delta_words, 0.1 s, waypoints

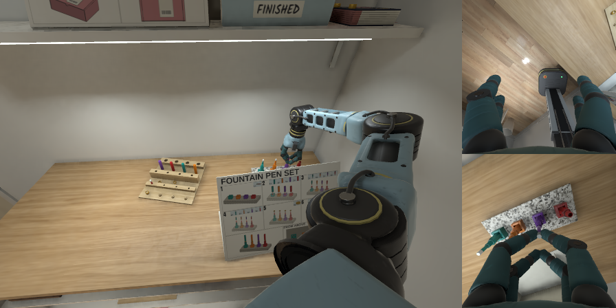R 261 543 582, 0 100 0, 96 0 -29, 1, tips 19 -8 131, 19 9 131, -19 7 130, -19 -4 130. L -476 293 80, 0 100 0, 70 0 72, 112, tips 19 66 131, 19 -66 131, -19 -66 131, -19 66 131. Base. Head -46 41. Camera 679, 0 66 75, 100 0 0

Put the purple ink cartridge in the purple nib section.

R down 10 tipaway 1 close 1t500515493i500474485m500478487r500522486 L near 1 tipaway 0 B500500500 E505500
